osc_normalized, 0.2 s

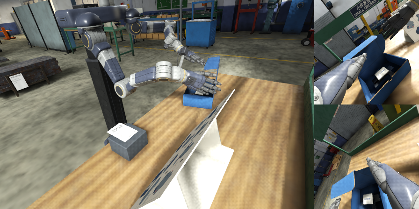R 637 -149 211, 8 97 -22, 90 -17 -41, 28, tips 55 104 74, 26 141 100, 4 154 102, -17 145 97, -39 121 88. L 533 71 157, 25 -19 -95, -92 27 -30, 24, tips 56 -104 74, 26 -141 100, 4 -145 110, -18 -139 104, -39 -120 89. Base. Camera 743 -905 521, -37 77 -53, 92 38 -8

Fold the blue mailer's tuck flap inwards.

[-0.004, 0.006, 0.004, 0.000, 0.000, 0.000, 0.41, 0.000, 0.000, 0.000, 0.000, 0.000, 0.000, 0.000, 0.000, 0.000, 0.000, 0.000, 0.000, 0.000, 0.000, 0.000, -0.091, 0.096, 0.060, -0.196, 0.111, 0.082, 0.44, 0.000, 0.000, 0.000, 0.000, 0.000, 0.000, 0.000, -0.044, -0.038, -0.003, -0.023, -0.032, 0.000, -0.012, -0.017, 0.000, 0.000, 0.000]
